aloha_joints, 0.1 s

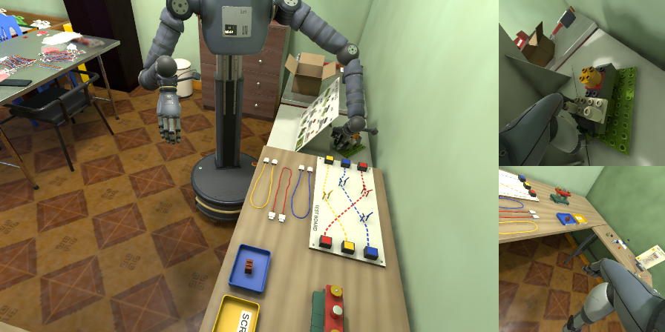R joints 11 30 -7 121 23 -89 21, 496 -270 261, 0 0 -100, 100 0 0, 96, tips 15 -12 123, 21 106 124, 4 106 125, -13 107 122, -28 104 102. L joints 52 53 -98 55 -88 82 -14, 353 502 27, -2 -13 -99, 96 -26 1, 23, tips 14 -28 124, 24 -67 125, 6 -65 125, -10 -43 56, -22 -42 51. Torso joints 796. Base. Camera 1345 -195 845, -72 18 -67, 18 98 7
[0.900, 0.927, -1.716, 0.966, -1.544, 1.429, -0.253, 0.24, 0.014, -0.028, 0.124, 0.024, -0.067, 0.125, 0.006, -0.065, 0.125, -0.010, -0.043, 0.056, -0.022, -0.042, 0.051, 0.195, 0.516, -0.129, 2.117, 0.394, -1.560, 0.359, 1.00, 0.015, -0.012, 0.123, 0.021, 0.106, 0.124, 0.004, 0.106, 0.125, -0.013, 0.107, 0.122, -0.028, 0.104, 0.102, 0.796, 0.000, 0.000, 0.000]

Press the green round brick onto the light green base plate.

[0.882, 0.897, -1.714, 0.912, -1.536, 1.415, -0.280, 0.09, 0.019, -0.061, 0.111, 0.021, -0.049, 0.120, 0.006, -0.050, 0.119, -0.010, -0.043, 0.056, -0.022, -0.042, 0.052, 0.204, 0.512, -0.137, 2.113, 0.389, -1.565, 0.361, 1.00, 0.015, -0.012, 0.123, 0.021, 0.106, 0.124, 0.004, 0.106, 0.125, -0.013, 0.107, 0.122, -0.028, 0.104, 0.102, 0.795, 0.000, 0.000, 0.000]
